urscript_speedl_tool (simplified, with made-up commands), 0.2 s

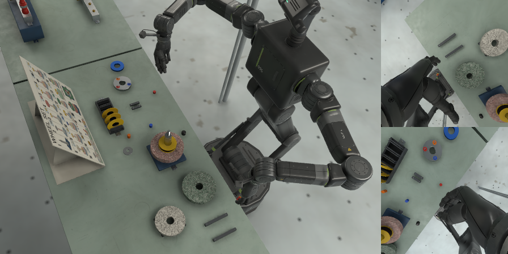R 14 1247 1161, 30 65 -70, -32 76 57, 12, tips 15 34 125, 24 60 125, 7 61 125, -10 40 66, -22 39 60. L 309 1252 601, -43 68 60, -31 -73 61, 96, tips 15 33 110, 21 -126 111, 4 -126 112, -13 -126 109, -29 -121 88. Base. Camera 2294, 9 82 56, 99 -11 0

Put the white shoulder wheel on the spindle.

right: speedl(in_tool([0.003, 0.001, 0.001, 0.00, 0.00, 0.00]), a=5)
right: rq_move(223)
right: set_thumb([0.000, 0.000, 0.000])
right: set_index([0.000, 0.000, 0.000])
right: set_middle([0.000, 0.000, 0.000])
right: set_ring([0.000, 0.000, 0.000])
right: set_little([0.000, 0.000, 0.000])
left: speedl(in_tool([0.156, -0.042, 0.070, 0.45, 0.09, 0.24]), a=5)
left: rq_move(0)
left: set_thumb([0.000, -0.020, 0.008])
left: set_index([0.000, 0.009, 0.004])
left: set_middle([0.000, 0.007, 0.002])
left: set_ring([0.000, 0.000, 0.000])
left: set_little([0.000, 0.000, 0.000])
set_base([0.000, 0.000, 0.00])
